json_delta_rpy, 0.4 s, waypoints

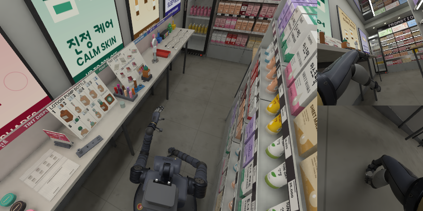R 540 33 18, 0 -1 -100, 78 62 -1, 15, tips 15 32 124, 24 62 126, 6 62 125, -10 41 59, -21 39 53. L 612 132 665, 81 -41 -41, -50 -16 -85, 96, tips 15 12 123, 21 -106 124, 4 -106 125, -13 -107 122, -28 -104 102. Base. Camera -287 -52 1731, 67 17 -72, 21 -98 -3

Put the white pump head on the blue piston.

{"right": {"position": {"x": 33.6, "y": -12.8, "z": 38.5}, "rotation": {"roll": 0.0, "pitch": -0.1, "yaw": -3.1}, "grip": 0.00, "thumb": {"thumb_x": 0.7, "thumb_y": 10.5, "thumb_z": -3.2}, "index": {"index_x": -1.0, "index_y": -5.8, "index_z": -1.6}, "middle": {"middle_x": -0.2, "middle_y": -4.6, "middle_z": -1.6}, "ring": {"ring_x": 0.0, "ring_y": 1.3, "ring_z": -1.9}, "little": {"little_x": 0.0, "little_y": 1.0, "little_z": -1.4}}, "left": {"position": {"x": -0.1, "y": 0.0, "z": 0.1}}}
